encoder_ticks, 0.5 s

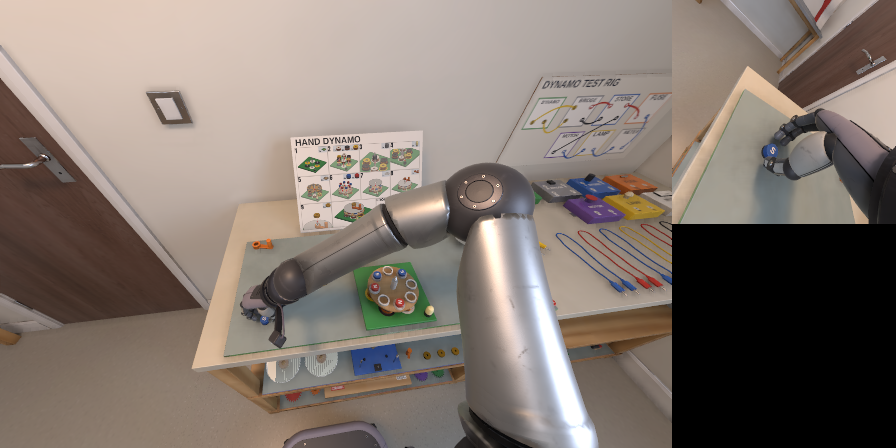R joints 126 13 51 118 78 18 -132, 378 126 34, 0 0 -100, 38 92 0, 26, tips 12 20 104, 20 58 105, 6 59 105, -8 34 55. Torso joints 667. Base. Camera 132 -12 544, 72 -9 -69, -13 -99 0
3476,2193,2630,3396,2935,2257,547,26,12,20,104,20,58,105,6,59,105,-8,34,55,667,0,0,2048

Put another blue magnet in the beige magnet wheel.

3457,2192,2628,3393,2890,2261,577,18,13,25,104,20,55,105,6,54,105,-8,34,55,667,0,0,2048
